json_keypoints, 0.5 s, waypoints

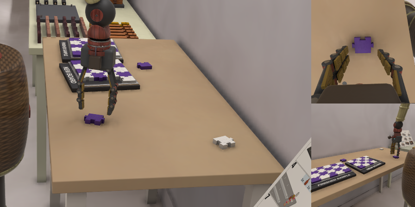R 379 -163 48, 0 1 -100, -90 44 0, 75. Base. Camera 59 -1533 659, 32 86 -39, 95 -31 9
{"arm": {"points": [378.4, -164.5, 168.0, 421.1, -184.1, 47.9, 336.0, -142.8, 48.1]}, "base": [0.0, 0.0, 0.000]}

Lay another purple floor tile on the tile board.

{"arm": {"points": [372.3, -176.0, 161.3, 414.2, -197.2, 41.2, 329.8, -154.5, 41.5]}, "base": [0.0, -0.2, 0.000]}
